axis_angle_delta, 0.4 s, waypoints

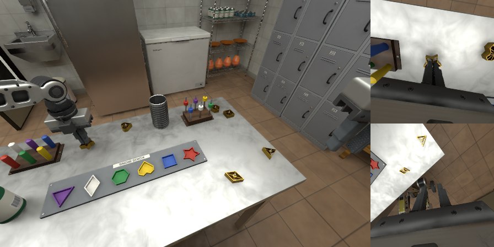R 315 -285 233, 0 0 -100, -8 -100 0, 26. L 461 391 37, 0 0 -100, 31 -95 0, 3. Base. Head 3 43. Camera 123 4 451, 73 4 -68, 5 -100 0

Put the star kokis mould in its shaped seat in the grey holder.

right position: 0.0 -0.1 -0.1; rotation: 0.02 -0.03 1.00 0.9
left position: -0.7 -6.0 3.0; rotation: 0.07 -0.99 0.11 0.2; gripper: 0.0
base: 0.0 0.0 0.0
head: -0.2 -0.3
